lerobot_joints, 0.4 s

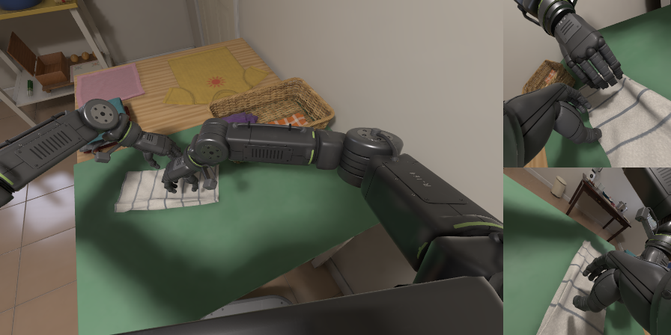R joints 64 14 -84 92 69 -52 -7, 440 125 855, 0 3 -100, 13 99 3, 38, tips 13 14 104, 18 65 106, 3 65 105, -11 65 103, -23 67 91. L joints 64 46 -76 81 108 -65 -68, 525 177 852, 0 -1 -100, 4 100 -1, 38, tips 13 -14 105, 18 -65 106, 4 -65 106, -10 -65 102, -23 -67 92. Torso joints 712. Base. Head -8 55. Camera 126 -9 1371, 57 -8 -82, -14 -99 0
{"right_j1.pos": 64.0, "right_j2.pos": 14.1, "right_j3.pos": -84.1, "right_j4.pos": 92.4, "right_j5.pos": 69.2, "right_j6.pos": -51.5, "right_j7.pos": -7.0, "right_grip.pos": 47, "right_thumb_x.pos": 12.6, "right_thumb_y.pos": 14.5, "right_thumb_z.pos": 104.1, "right_index_x.pos": 17.9, "right_index_y.pos": 64.6, "right_index_z.pos": 105.8, "right_middle_x.pos": 2.9, "right_middle_y.pos": 64.9, "right_middle_z.pos": 105.5, "right_ring_x.pos": -10.8, "right_ring_y.pos": 65.0, "right_ring_z.pos": 102.5, "right_little_x.pos": -23.0, "right_little_y.pos": 66.6, "right_little_z.pos": 91.4, "left_j1.pos": 64.3, "left_j2.pos": 45.7, "left_j3.pos": -75.9, "left_j4.pos": 80.6, "left_j5.pos": 107.8, "left_j6.pos": -65.2, "left_j7.pos": -68.4, "left_grip.pos": 47, "left_thumb_x.pos": 12.8, "left_thumb_y.pos": -14.2, "left_thumb_z.pos": 104.7, "left_index_x.pos": 17.7, "left_index_y.pos": -64.5, "left_index_z.pos": 105.7, "left_middle_x.pos": 3.5, "left_middle_y.pos": -64.7, "left_middle_z.pos": 105.6, "left_ring_x.pos": -10.4, "left_ring_y.pos": -64.8, "left_ring_z.pos": 102.5, "left_little_x.pos": -23.2, "left_little_y.pos": -66.7, "left_little_z.pos": 91.8, "t1.pos": 712.0, "forward.pos": 0.0, "left.pos": 0.0, "turn_left.pos": 0.0, "pan.pos": -8.0, "tilt.pos": 54.9}

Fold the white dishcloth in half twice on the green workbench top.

{"right_j1.pos": 65.6, "right_j2.pos": 2.8, "right_j3.pos": -85.6, "right_j4.pos": 81.0, "right_j5.pos": 71.6, "right_j6.pos": -52.2, "right_j7.pos": -10.1, "right_grip.pos": 47, "right_thumb_x.pos": 12.8, "right_thumb_y.pos": 15.0, "right_thumb_z.pos": 104.1, "right_index_x.pos": 17.8, "right_index_y.pos": 64.8, "right_index_z.pos": 105.8, "right_middle_x.pos": 2.9, "right_middle_y.pos": 64.9, "right_middle_z.pos": 105.4, "right_ring_x.pos": -10.8, "right_ring_y.pos": 65.1, "right_ring_z.pos": 102.5, "right_little_x.pos": -22.9, "right_little_y.pos": 65.9, "right_little_z.pos": 91.4, "left_j1.pos": 64.3, "left_j2.pos": 45.7, "left_j3.pos": -75.9, "left_j4.pos": 80.7, "left_j5.pos": 107.8, "left_j6.pos": -65.2, "left_j7.pos": -68.4, "left_grip.pos": 47, "left_thumb_x.pos": 12.9, "left_thumb_y.pos": -13.9, "left_thumb_z.pos": 104.8, "left_index_x.pos": 17.6, "left_index_y.pos": -64.6, "left_index_z.pos": 105.9, "left_middle_x.pos": 3.5, "left_middle_y.pos": -64.7, "left_middle_z.pos": 105.6, "left_ring_x.pos": -10.4, "left_ring_y.pos": -64.6, "left_ring_z.pos": 102.5, "left_little_x.pos": -23.1, "left_little_y.pos": -66.6, "left_little_z.pos": 91.8, "t1.pos": 712.0, "forward.pos": 0.0, "left.pos": -0.1, "turn_left.pos": 0.0, "pan.pos": -7.9, "tilt.pos": 54.9}
